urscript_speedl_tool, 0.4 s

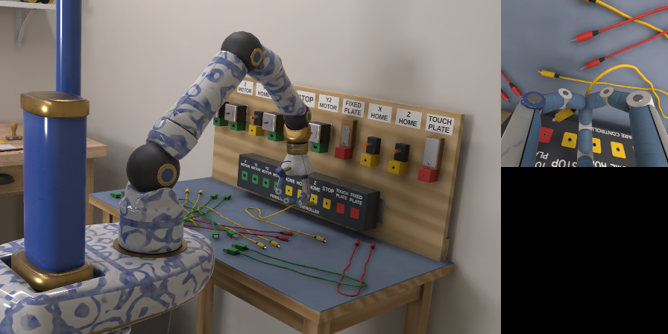R 167 494 1707, 9 100 2, -43 3 90, 1, tips 0 -7 133, 9 5 132, -7 5 134. Base. Camera 582, 2 23 97, 100 -7 0

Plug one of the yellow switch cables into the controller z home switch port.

speedl(in_tool([0.002, 0.084, 0.003, -0.04, -0.15, -1.14]), a=5)
rq_move(255)
set_thumb([0.000, 0.000, 0.000])
set_index([0.000, 0.000, 0.000])
set_middle([0.000, 0.000, 0.000])
set_base([0.000, 0.000, 0.000])
